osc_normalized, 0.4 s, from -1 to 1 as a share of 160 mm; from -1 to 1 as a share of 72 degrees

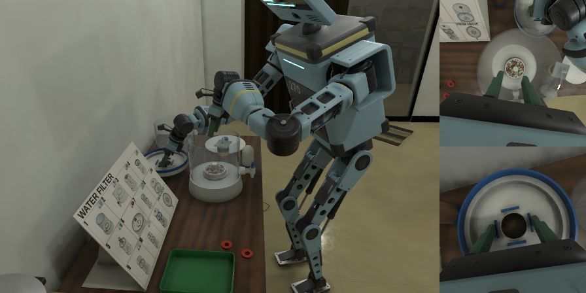R 671 -189 56, 47 -17 -87, -35 -94 0, 77. L 484 33 270, 23 -17 -96, -58 -82 1, 39. Base. Camera 720 1090 761, -21 -86 -46, -97 25 -3

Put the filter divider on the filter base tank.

[-0.163, -0.028, 0.562, -0.006, 0.000, 0.014, -0.22, 0.036, 0.563, 0.057, 0.007, -0.015, 0.139, 0.30, 0.000, 0.000, 0.000]
